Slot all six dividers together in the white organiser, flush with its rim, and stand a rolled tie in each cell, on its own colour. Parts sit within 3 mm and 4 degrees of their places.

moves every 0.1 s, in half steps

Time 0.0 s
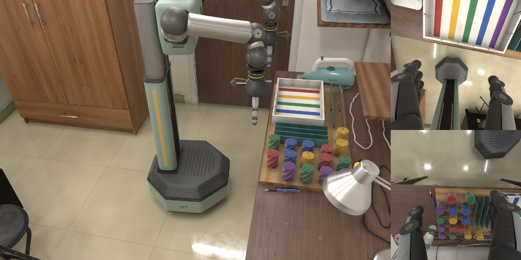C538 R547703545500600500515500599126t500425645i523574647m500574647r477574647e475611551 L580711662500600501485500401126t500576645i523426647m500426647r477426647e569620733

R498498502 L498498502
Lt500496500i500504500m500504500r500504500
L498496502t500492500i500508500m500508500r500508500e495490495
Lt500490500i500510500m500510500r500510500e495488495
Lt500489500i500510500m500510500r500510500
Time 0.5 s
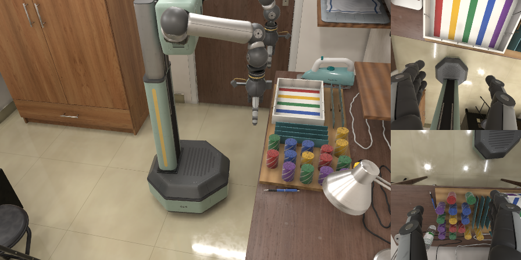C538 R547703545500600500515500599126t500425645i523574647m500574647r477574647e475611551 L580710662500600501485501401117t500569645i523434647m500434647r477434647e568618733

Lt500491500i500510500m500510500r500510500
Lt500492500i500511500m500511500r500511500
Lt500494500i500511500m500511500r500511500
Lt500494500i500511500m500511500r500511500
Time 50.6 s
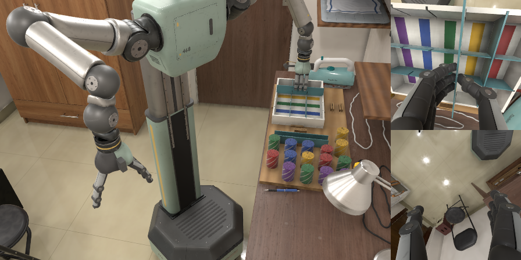C538 R440669416500600500577500564126t500425645i523574647m500574647r477574647e391576468 L621749651497599489525512596000t500509644i523495647m500495646r477495647e590608666

L498518500512500496500t500480489i500512494m500509496r500512494
L500526498510500498500t500482491i500511495m500508497
L500530500506500499500t500483491m500507497r500511495
L500532502t500484491i500510495
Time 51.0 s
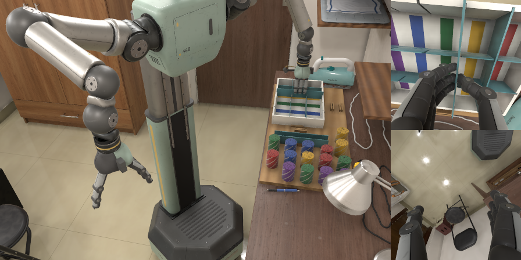C538 R440669415500600500577500564126t500425645i523574647m500574647r477574647e391576468 L621755651499600495525505597000t500510644i523495647m500494646r477495647e593612664

L500534502t500484492r500510495
L500532502t500485492m500506497
L500526502i500509496m500506498
L500516500
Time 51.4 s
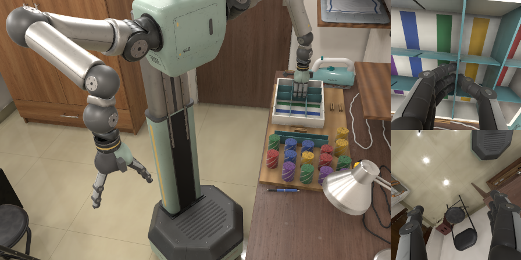C538 R440669415500600500577500564126t500425645i523574647m500574647r477574647e391576468 L621760651499600495525505597000t500510644i523495646m500494646r477494646e595616662

Lt500486493
Lr500509496
L500510500500500500500
hold
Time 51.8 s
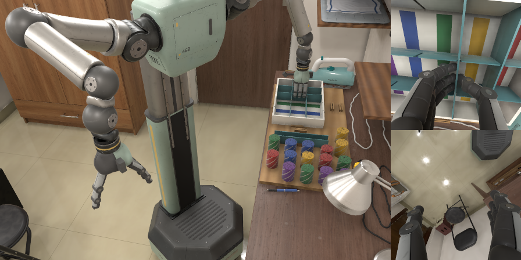C538 R440669415500600500577500564126t500425645i523574647m500574647r477574647e391576468 L621760651499600495525505597000t500510644i523495646m500494646r477494646e596617662

hold
L498506500
L498502500t500489495i500507497m500505498r500507497
Lt500496498i500502499m500502499r500502499
Lt500500499i500499500m500499500r500499500
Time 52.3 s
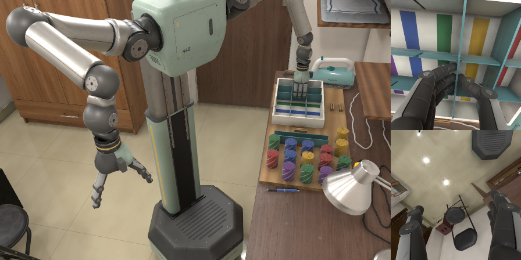C538 R440669416500600500577500564126t500425645i523574647m500574647r477574647e391576468 L621760651499600495525505597000t500511644i523495646m500494646r477494646e595616662

Lt500501500
Li500499500m500499500r500499500
Lt500501500i500499500m500499500r500499500
Lt500503500i500497500m500497500r500497500
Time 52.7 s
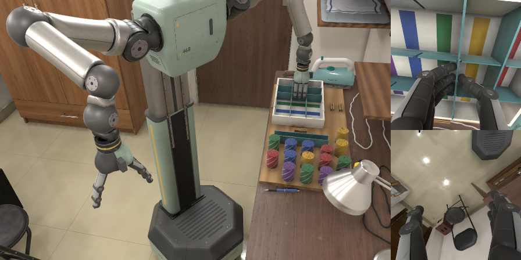C538 R440669416500600500577500564126t500425645i523574647m500574647r477574647e391576468 L621760651499600495525505597002t500512644i523493646m500493647r477492646e596617662

Lt500506500i500493500m500493500r500493500
Lt500507501i500493500m500493500
L498498502t500504501i500494500
L498494502t500501501
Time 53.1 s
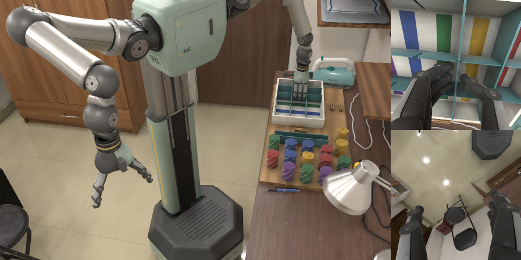C538 R440669416500600500577500564126t500425645i523574647m500574647r477574647e391576468 L621760651499600495525505597014t500518645i523486646m500486647r477486646e596617662

L498480502
L497466494t500499500r500499500
L488462465
L477466433498500500500
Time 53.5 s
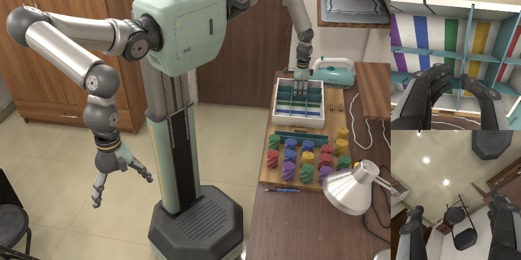C538 R440668416500600499577500564126t500425645i523574647m500574647r477574647e391576468 L619754646499600495525505597014t500517645i523485646m500485647r477485646e593612664

L471478411
L470488406498500500500
L468494404496500503500
L468496402
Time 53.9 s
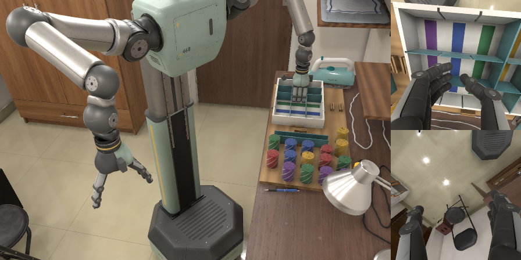C538 R440669415500600500577500564126t500425645i523574647m500574647r477574647e391576468 L613751625498600493525507597014t500517645i523485646m500485647r477485646e594613663

L468496404498500500500
L468496404496500501500
L466496404
L468496404498502500500
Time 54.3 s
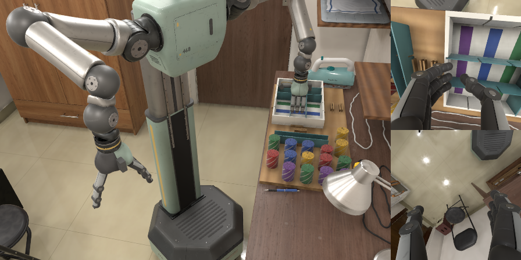C538 R440669416500600500577500564126t500425645i523574647m500574647r477574647e391576468 L606751604498600491525509596014t500517645i523485646m500485647r477485646e598619658

L467496400496502501500
L468496402
L468496406498500500500e530538446
L469496410496500501500
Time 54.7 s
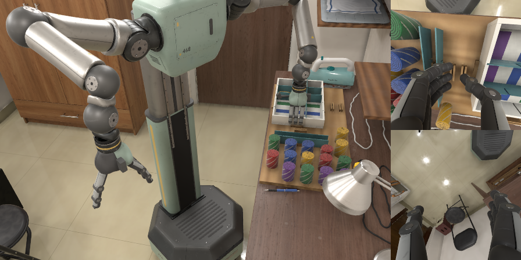C538 R440668416500600500577500564126t500425645i523574647m500574647r477574647e391576468 L599750583498599489526511596014t500517645i523485646m500485647r477485646e604628649

L476496427
L483498456
L492498479
hold
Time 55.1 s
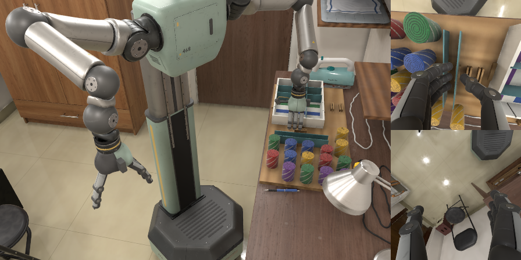C538 R440669415500600500577500564126t500425645i523574647m500574647r477574647e391576468 L596750574497599489526512596014t500517645i523485646m500485647r477485646e607632641

hold
hold
hold
hold
L494510501
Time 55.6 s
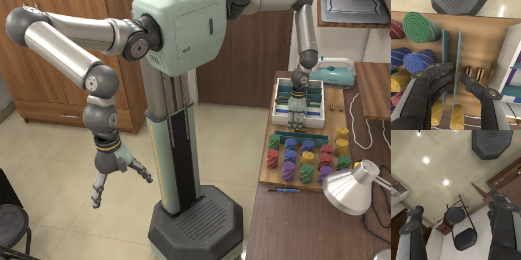C538 R440669416500600500577500564126t500425645i523574647m500574647r477574647e391576468 L596750574497599489526512596014t500517645i523485646m500485647r477485646e607632641

L490522502
L490532502
L494538501
L496534503
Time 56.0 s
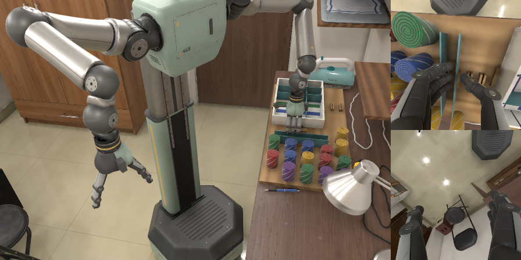C538 R440669416500600500577500564126t500425645i523574647m500574647r477574647e391576468 L595756574497599489525512596014t500517645i523485646m500485647r477485646e607636639

L498526502
L498516502
L498506502
hold
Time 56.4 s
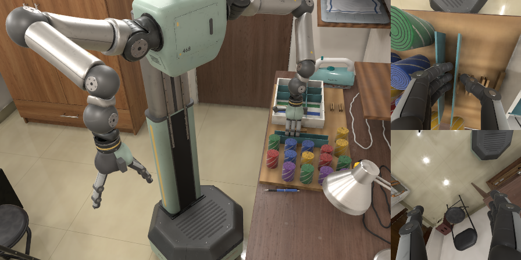C538 R440669415500600500577500564126t500425645i523574647m500574647r477574647e391576468 L594760574497599489526512596014t500517645i523485646m500485647r477485646e607638638

hold
Lt500498500i500501500m500502500r500501500
Lt500495500i500505500m500505500r500505500
hold
Lt500495500i500505500m500505500r500505500
Lt500495500i500505500m500505500r500505500
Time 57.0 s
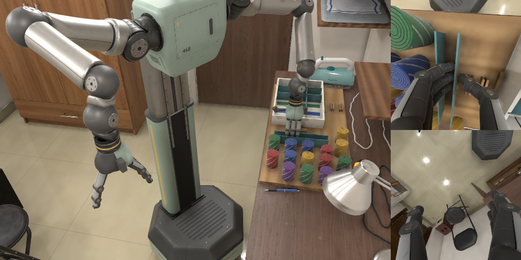C538 R440669415500600500577500564126t500425645i523574647m500574647r477574647e391576468 L594760574497599489526512596005t500513645i523489647m500490647r477489646e607638638

Lt500495500i500505500m500505500r500505500
Lt500495500i500505500m500505500r500505500
Lt500496498i500502499m500503499r500502499
Lt500487493i500506497m500507496r500506497
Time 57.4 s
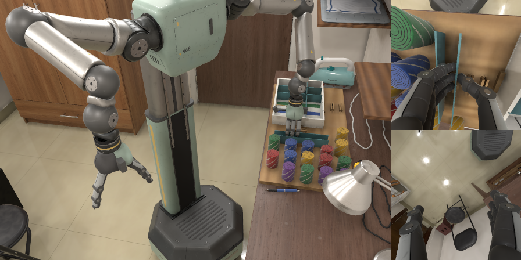C538 R440669416500600500577500564126t500425645i523574647m500574647r477574647e391576468 L594760574497599489526512596000t500510646i523493647m500493647r477493647e607638638

Lt500478487i500511494m500512494r500511494
L498498500t500476485i500512494m500513493r500512494
L498482502i500512494m500514494r500513494
L499462506
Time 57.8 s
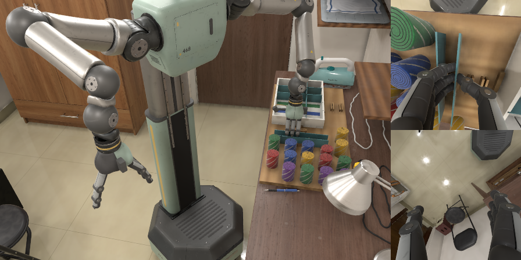C538 R440669415500600500577500564126t500425645i523574647m500574647r477574647e391576468 L594759574497599489526512596000t500508644i523494646m500494646r477493646e607637638

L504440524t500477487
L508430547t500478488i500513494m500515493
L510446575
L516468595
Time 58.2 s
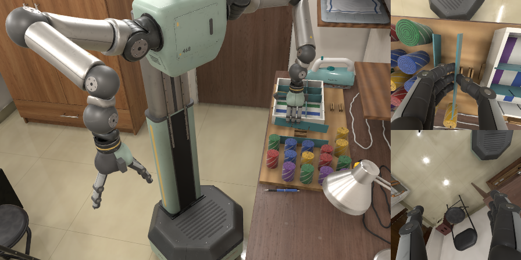C538 R440669415500600500577500564126t500425645i523574647m500574647r477574647e391576468 L596746583497599489525512596000t500507643i523493646m500493647r477493647e604626650

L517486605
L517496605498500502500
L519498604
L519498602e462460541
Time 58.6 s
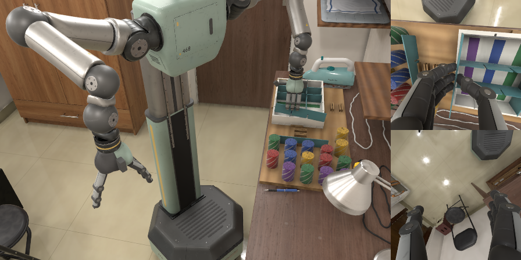C538 R440669416500600500577500564126t500425645i523574647m500574647r477574647e391576468 L600745605496599487526513596000t500508644i523495646m500493647r477491647e596614662

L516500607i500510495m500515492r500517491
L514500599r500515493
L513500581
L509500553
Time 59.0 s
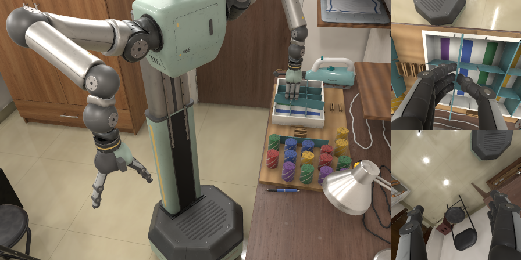C538 R440668416500600500577500564126t500425645i523574647m500574647r477574647e391577468 L604745626496599488525513596000t500508644i523494646m500494647r477493646e589607668

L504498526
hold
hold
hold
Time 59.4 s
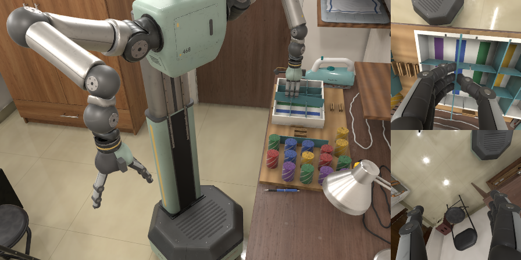C538 R440669415500600500577500564126t500425645i523574647m500574647r477574647e391577468 L604745629496599488525513596000t500508644i523494646m500494647r477493646e588606668

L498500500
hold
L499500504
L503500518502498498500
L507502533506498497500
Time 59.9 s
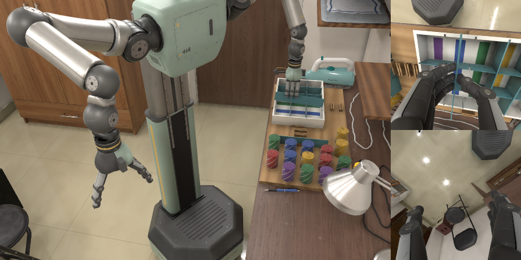C538 R440669416500600500577500564126t500425645i523574647m500574647r477574647e391577468 L605745630497599488525512596000t500508644i523494646m500494647r477493646e588606668

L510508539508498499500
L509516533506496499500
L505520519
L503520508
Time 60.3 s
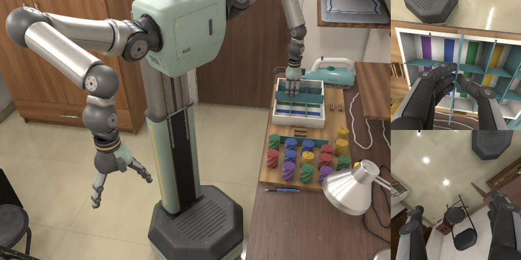C538 R440669416500600500577500564126t500425645i523574647m500574647r477574647e391577468 L606747637498600492523508597000t500508644i523494646m500494646r477493646e589606668

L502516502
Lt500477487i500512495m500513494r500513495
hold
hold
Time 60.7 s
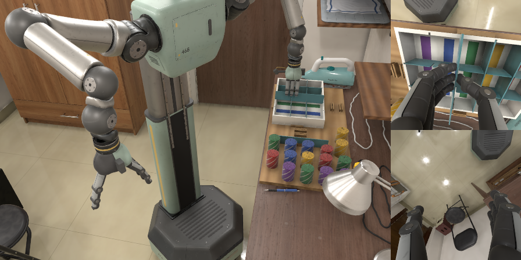C538 R439669415500600500577500564126t500425645i523574647m500574647r477574647e391577468 L606747637499600492523508597000t500508644i523494646m500493646r477492646e589606668

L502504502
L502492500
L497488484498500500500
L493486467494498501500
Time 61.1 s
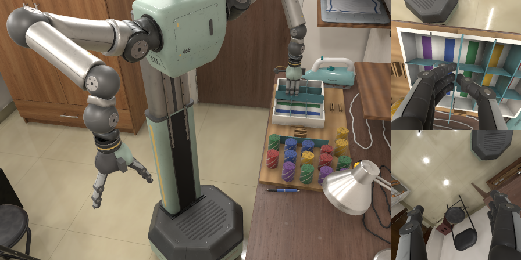C538 R440669416500600500577500564126t500425645i523574647m500574647r477574647e391577468 L606746636498600492523509597000t500508644i523494646m500493647r477492646e588605668

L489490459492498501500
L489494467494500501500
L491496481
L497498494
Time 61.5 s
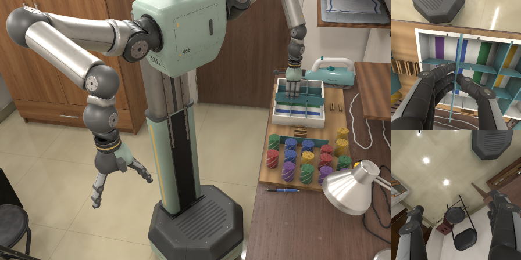C538 R440669416500600500577500564126t500425645i523574647m500574647r477574647e391577468 L604745629498599488523513597000t500508644i523494646m500493647r477492647e588606668

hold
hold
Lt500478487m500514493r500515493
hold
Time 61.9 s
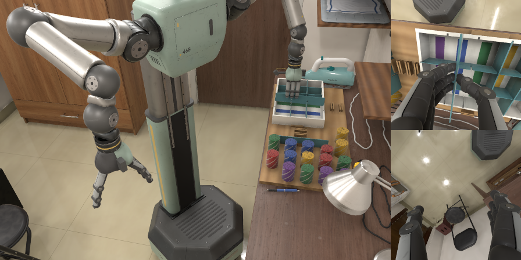C538 R440669416500600500577500564126t500425645i523574647m500574647r477574647e391577468 L605745629498599487523513597000t500508644i523494646m500493647r477492647e588606668

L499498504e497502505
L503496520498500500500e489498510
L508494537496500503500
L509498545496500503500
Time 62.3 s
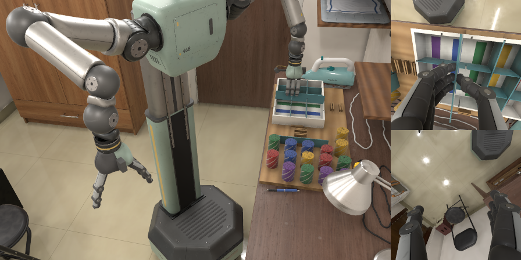C538 R440669416500600500577500564126t500425645i523574647m500574647r477574647e391576468 L606744634496599486522514596000t500508644i523494646m500493647r477492647e587605669

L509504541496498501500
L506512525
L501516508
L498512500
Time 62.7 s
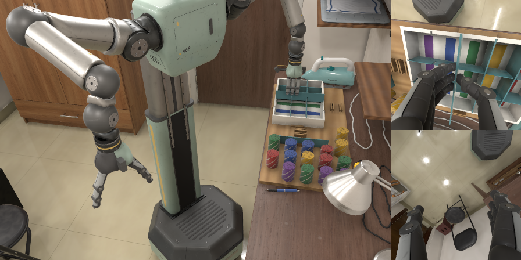C538 R440669416500600500577500564126t500425645i523574647m500574647r477574647e391576468 L607747638496599485522516596000t500508644i523494646m500493647r477493646e587605669

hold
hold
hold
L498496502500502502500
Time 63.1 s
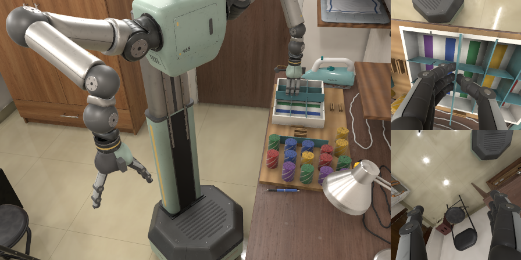C538 R440669416500600500577500564126t500425645i523574647m500574647r477574647e391576468 L607747638497599485522516596000t500508644i523494647m500493647r477493646e587605669

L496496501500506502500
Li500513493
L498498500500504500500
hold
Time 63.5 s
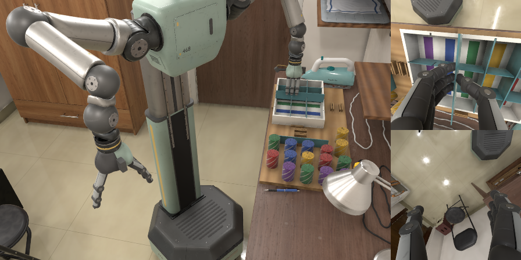C538 R440669416500600500577500564126t500425645i523574647m500574647r477574647e391576468 L607746638496599485525516595000t500508644i523493646m500493647r477493646e587605669

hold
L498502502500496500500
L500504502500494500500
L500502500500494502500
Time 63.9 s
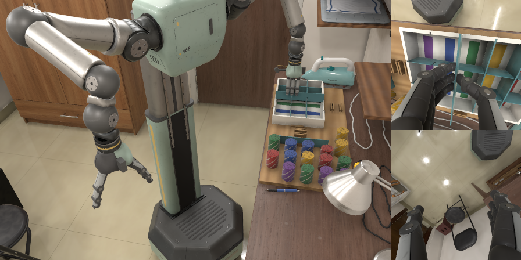C538 R440669416500600500577500564126t500425645i523574647m500574647r477574647e391576468 L607747638496599485522516596000t500508644i523493646m500493647r477493646e587605669

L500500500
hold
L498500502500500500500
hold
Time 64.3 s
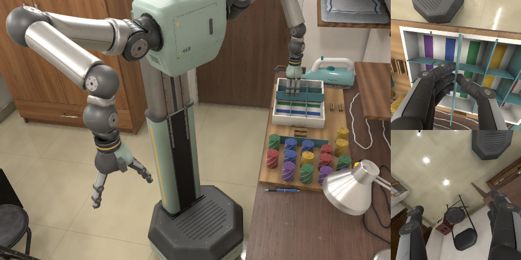C538 R440669416500600500577500564126t500425645i523574647m500574647r477574647e391576468 L607747638496599485522516596000t500508644i523493646m500493647r477493646e587606669

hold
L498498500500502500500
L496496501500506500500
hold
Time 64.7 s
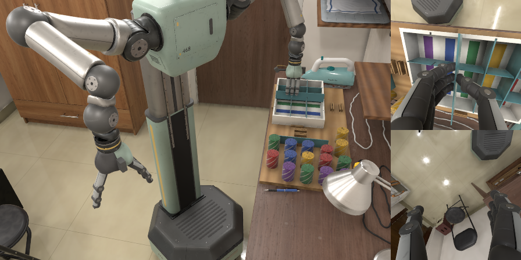C538 R440669416500600500577500564126t500425645i523574647m500574647r477574647e391576468 L607747638496599485524516596000t500508644i523493646m500493647r477493646e587605669

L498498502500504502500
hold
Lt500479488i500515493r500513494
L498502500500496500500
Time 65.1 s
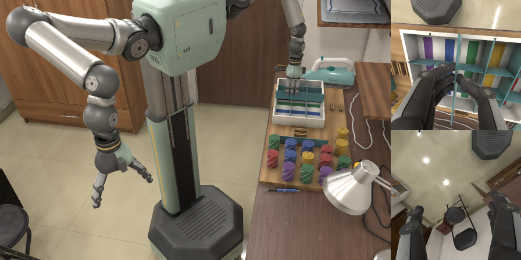C538 R440669416500600500577500564126t500425645i523574647m500574647r477574647e391576468 L607747638496599485525516596000t500508644i523493646m500493647r477493646e587605669

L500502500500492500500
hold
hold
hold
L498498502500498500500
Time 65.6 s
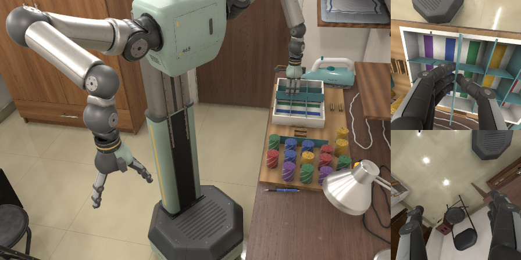C538 R440669416500600500577500564126t500425645i523574647m500574647r477574647e391576468 L607747638496599485522516596000t500508644i523494646m500493647r477493646e587605669

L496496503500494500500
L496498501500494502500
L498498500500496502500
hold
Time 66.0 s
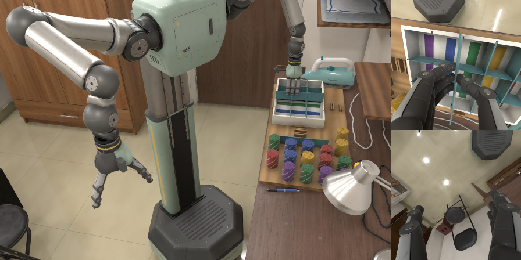C538 R440669416500600500577500564126t500425645i523574647m500574647r477574647e391576468 L607746638496599485519516597000t500508644i523494646m500493647r477493646e587605669

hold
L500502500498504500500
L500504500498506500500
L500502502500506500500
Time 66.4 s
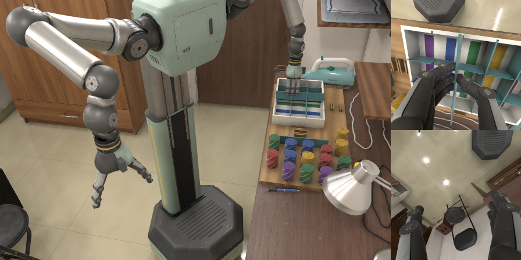C538 R440669416500600500577500564126t500425645i523574647m500574647r477574647e391576468 L607747638496599484521516596000t500508644i523493646m500493647r477493646e587605669

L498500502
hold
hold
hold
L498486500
